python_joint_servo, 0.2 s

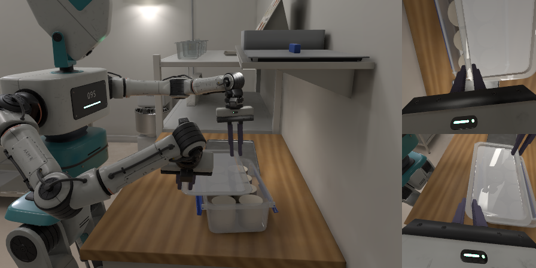R joints 58 31 -38 78 97 -102 117, 487 -110 146, -23 63 -74, 96 27 -7, 19. L joints 86 30 -74 68 -98 96 -38, 594 197 143, 7 -7 -99, -97 -25 -5, 19. Torso joints 386. Base. Camera 733 -943 559, -22 93 -29, 97 23 -1
right.servo_j([1.015, 0.533, -0.671, 1.369, 1.685, -1.788, 2.049])
right.gripper.move(0.019)
left.servo_j([1.494, 0.517, -1.291, 1.186, -1.707, 1.669, -0.671])
left.gripper.move(0.019)
torso.move(0.386)
base.move(0.000, 0.000, 0.000)

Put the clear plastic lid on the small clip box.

right.servo_j([1.124, 0.417, -0.713, 1.111, 1.632, -1.801, 1.933])
right.gripper.move(0.000)
left.servo_j([1.522, 0.423, -1.305, 0.940, -1.737, 1.634, -0.811])
left.gripper.move(0.000)
